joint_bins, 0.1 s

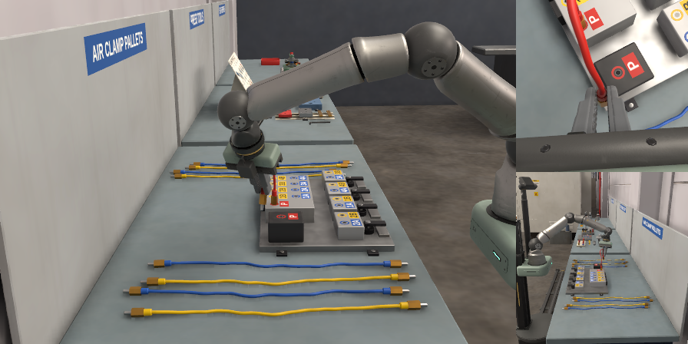R joints -33 52 -40 73 3 77 113, 620 9 146, -19 -47 -86, -92 39 0, 11. Torso joints 487. Base. Camera 587 1189 552, 3 -95 -30, -100 -3 -2

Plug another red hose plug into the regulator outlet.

123 130 125 135 121 124 129 0 128 128 128 128
